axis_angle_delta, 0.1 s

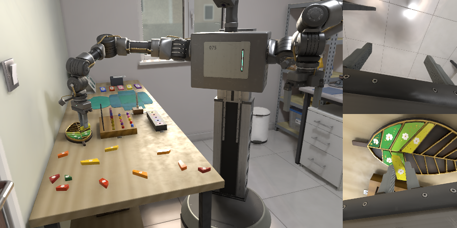R 465 -612 64, 0 0 -100, -28 -96 0, 22. L 384 330 238, 0 0 -100, -66 75 0, 110. Base. Camera 1340 286 515, -85 -41 -33, -42 91 -3

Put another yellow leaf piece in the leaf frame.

right position: -1.8 -2.1 -1.1; rotation: -0.01 0.28 0.96 0.8; gripper: 0.1
left position: 0.0 0.0 0.0
base: 0.0 0.0 0.0
